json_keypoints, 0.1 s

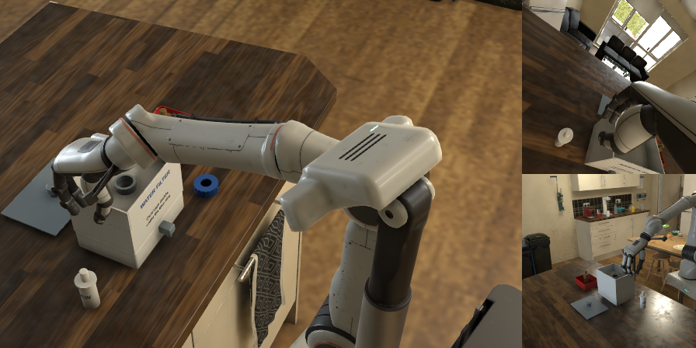R 588 96 214, 7 -1 -100, 99 9 7, 29, tips 21 41 176, 34 92 178, 9 92 178, -14 57 94, -30 55 84. Base. Camera -265 636 1279, 44 -55 -71, -78 -63 0
{"arm": {"points": [579.6, 97.0, 333.9, 563.1, 93.7, 212.6, 612.2, 98.3, 215.8], "thumb": [20.7, 41.3, 176.0], "index": [33.7, 92.1, 178.0], "middle": [8.7, 92.0, 177.7], "ring": [-13.7, 56.8, 93.7], "little": [-30.4, 54.9, 84.1]}, "base": [0.0, 0.0, 0.000]}

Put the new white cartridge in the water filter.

{"arm": {"points": [560.8, 136.9, 311.6, 544.0, 135.0, 190.3, 593.0, 138.9, 193.4], "thumb": [20.8, 41.1, 176.0], "middle": [8.7, 92.0, 177.6], "ring": [-13.7, 56.7, 93.5], "little": [-30.1, 55.1, 84.1]}, "base": [-0.1, 0.0, 0.000]}
